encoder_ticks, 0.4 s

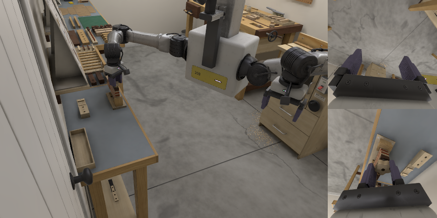R joints 92 78 -86 126 -86 95 130, 389 -376 147, 0 0 -100, 99 13 0, 35. L joints 10 115 12 123 122 -94 35, 322 410 316, 0 0 -100, 0 -100 0, 94. Torso joints 356. Base. Camera 1080 531 784, -62 -52 -59, -65 76 2
3099,2938,1068,3478,1070,3126,3527,35,2165,3351,2179,3449,3442,976,2443,94,356,0,0,2048

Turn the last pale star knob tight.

3085,2936,1084,3476,1072,3129,3888,1,2166,3351,2179,3450,3442,976,2443,94,356,0,0,2048
